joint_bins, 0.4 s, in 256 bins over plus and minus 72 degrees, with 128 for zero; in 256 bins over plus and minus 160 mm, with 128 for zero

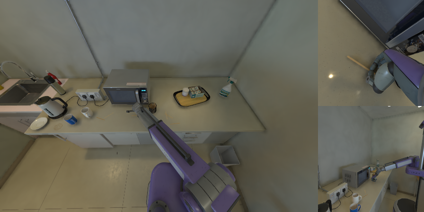R joints -39 73 165 -17 -52 39, 598 412 -3, -20 -3 -98, 97 13 -20, 0, tips 17 39 104, 20 52 101, 6 33 81, -8 30 73, -17 30 64. Torso joints 697. Base. Camera 32 179 878, 62 5 -78, 8 -100 0

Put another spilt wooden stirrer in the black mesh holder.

128 133 121 129 124 126 1 128 128 128 128 127 127 128 127 125 128 127 126 128 128 127 128 128 128 128
